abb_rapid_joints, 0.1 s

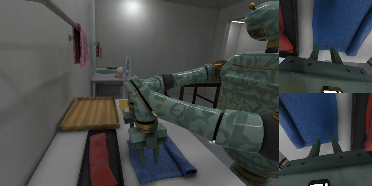R joints 83 14 -73 67 119 -125 4, 557 -88 51, -12 -1 -99, 99 1 -12, 35. L joints 86 11 -78 64 121 -120 4, 555 67 48, -13 1 -99, -99 -1 13, 35. Torso joints 298. Base. Camera 694 453 386, -23 -94 -26, -97 22 6
T_ROB_R: MoveAbsJ [82.9,13.8,-72.9,67.2,119.3,-125.1,4.4], vmax, fine, tool0;
T_ROB_R: g_MoveTo 35.2;
T_ROB_L: MoveAbsJ [85.6,11.0,-78.3,64.3,121.0,-120.4,3.9], vmax, fine, tool0;
T_ROB_L: g_MoveTo 34.5;
Set_torso [297.8];
Set_base [0.0,0.0,0.0];

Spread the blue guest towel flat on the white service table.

T_ROB_R: MoveAbsJ [81.8,11.4,-71.1,61.1,113.0,-122.1,-1.9], vmax, fine, tool0;
T_ROB_L: MoveAbsJ [84.4,9.2,-76.7,59.2,114.9,-117.1,-1.8], vmax, fine, tool0;
